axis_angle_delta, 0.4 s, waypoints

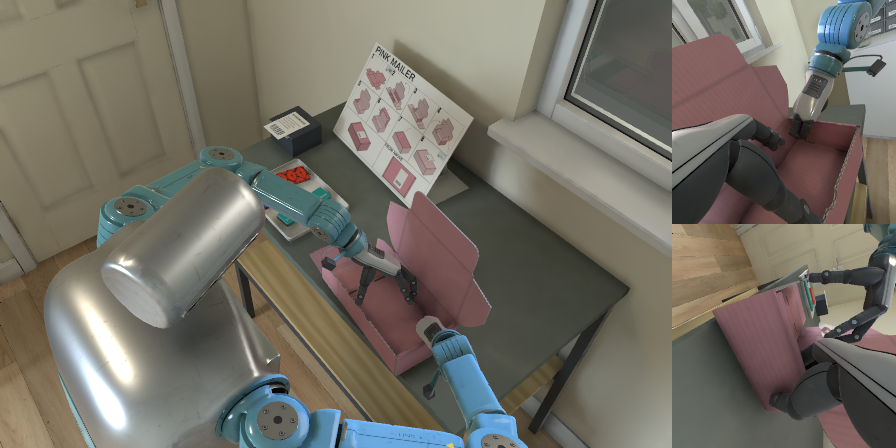R 537 -145 38, 51 -2 -86, 9 100 3, 3, tips 16 40 124, 22 58 124, 5 59 125. L 481 -15 101, -11 -30 -95, -77 63 -11, 96, tips 15 10 124, 21 -102 125, 4 -104 126. Base. Camera -59 -551 1173, 41 54 -74, 80 -61 0

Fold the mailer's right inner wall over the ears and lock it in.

right position: 0.0 0.0 -0.2; rotation: -0.15 -0.99 -0.01 9.3; gripper: 0.0; thumb: 0.2 2.5 -1.2; index: -0.2 -1.6 -0.7; middle: 0.0 -0.9 -0.4
left position: 1.5 2.0 -0.5; rotation: 0.26 -0.26 -0.93 17.5; thumb: 0.0 -0.1 0.0; index: 0.0 -0.2 0.0; middle: 0.0 0.0 0.0
base: 0.0 0.1 0.0
